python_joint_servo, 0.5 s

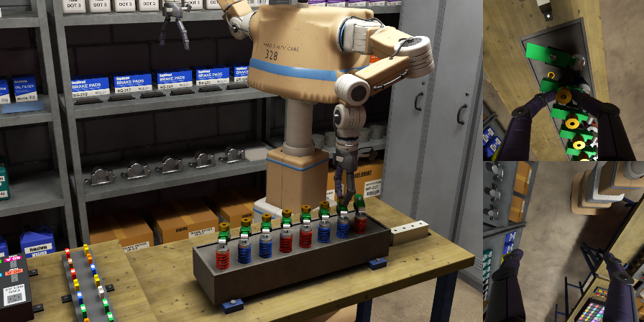R joints -12 146 32 111 -72 52 53, 311 -354 1334, 0 0 -100, 0 100 0, 126, tips 0 -74 146, 0 74 147. L joints 88 60 -109 91 -69 -2 -2, 362 446 996, 0 0 -100, 54 84 0, 19, tips 0 18 146, 0 -17 146. Torso joints 676. Base. Camera 1452 1135 1582, -66 -66 -35, -71 71 0
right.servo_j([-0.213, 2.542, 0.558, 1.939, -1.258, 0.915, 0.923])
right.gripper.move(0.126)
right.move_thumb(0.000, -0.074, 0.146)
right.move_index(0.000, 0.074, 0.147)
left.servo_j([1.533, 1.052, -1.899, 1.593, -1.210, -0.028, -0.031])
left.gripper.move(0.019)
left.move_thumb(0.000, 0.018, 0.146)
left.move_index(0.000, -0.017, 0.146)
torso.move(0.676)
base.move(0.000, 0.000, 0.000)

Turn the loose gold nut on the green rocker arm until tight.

right.servo_j([-0.207, 2.551, 0.555, 1.927, -1.266, 0.928, 0.909])
left.servo_j([1.655, 1.033, -2.075, 1.620, -1.138, 0.019, -1.144])
left.gripper.move(0.004)
left.move_thumb(0.000, 0.002, 0.140)
left.move_index(0.000, 0.004, 0.137)
torso.move(0.672)
